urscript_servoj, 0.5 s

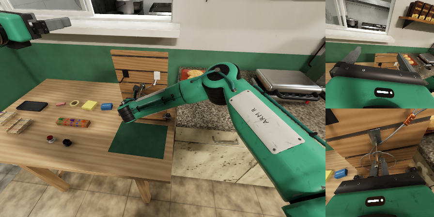R joints 93 -6 -121 77 31 -77 -62, 734 99 183, 90 -14 -40, -15 -99 0, 8. L joints 72 71 -38 128 54 -52 -137, 583 297 592, 94 -33 -7, -33 -94 -3, 110. Torso joints 679. Camera 138 0 675, 72 -3 -69, -4 -100 0
servoj([1.6250, -0.1119, -2.1154, 1.3499, 0.5446, -1.3516, -1.0890]) # right
rq_move(235) # right
servoj([1.2636, 1.2431, -0.6552, 2.2404, 0.9424, -0.9118, -2.3903]) # left
rq_move(0) # left
set_torso([0.679])

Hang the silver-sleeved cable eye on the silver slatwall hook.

servoj([1.6247, -0.1125, -2.1154, 1.3485, 0.5457, -1.3510, -1.0907]) # right
rq_move(152) # right
